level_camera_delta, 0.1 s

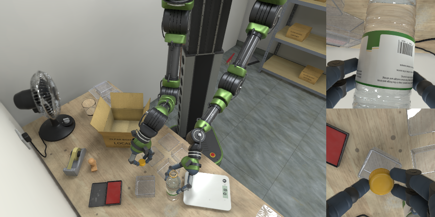R -100 833 469, -5 99 -9, 82 9 57, 24, tips 0 -22 144, 12 20 146, -12 20 146. L 39 903 395, -69 47 -55, 63 0 -78, 57, tips 0 41 145, 12 -33 147, -12 -32 147. Camera 1867, 0 72 69, 100 1 0

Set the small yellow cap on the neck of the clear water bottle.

R534449484498476500485t500517494i500484494m500486495 L500499500500500500485t500481497i500515497m500515497
